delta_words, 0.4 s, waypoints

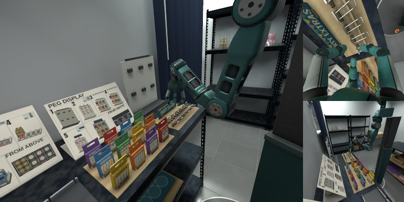R 106 336 778, -11 99 9, -15 7 -99, 40, tips 0 -28 152, 24 14 152, -24 14 152. Base. Camera 462, -4 37 93, 99 11 0

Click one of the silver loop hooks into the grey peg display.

R left 2 down 52 away 1 close 1t500499500i500500500m500500500 B500500500
